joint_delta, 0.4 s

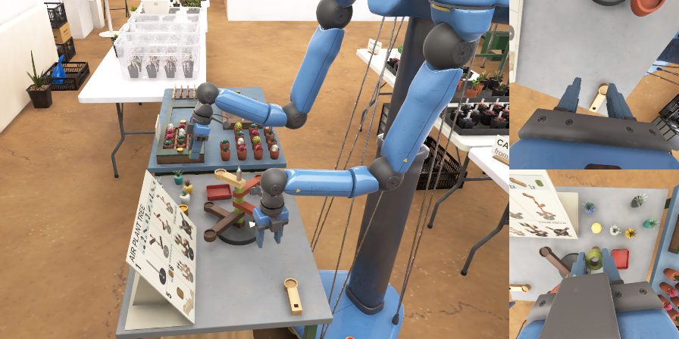R joints 17 11 104 2 -100 -6, 531 -345 274, 26 -5 -96, -18 -98 0, 30. L joints -21 8 88 4 -96 103, 458 59 157, -1 -6 -100, -99 14 0, 48. Torso joints 833. Base. Camera 960 831 989, -42 -73 -53, -87 49 2

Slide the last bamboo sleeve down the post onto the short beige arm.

R409411665503420492490 L589440474475579294500 B500500500
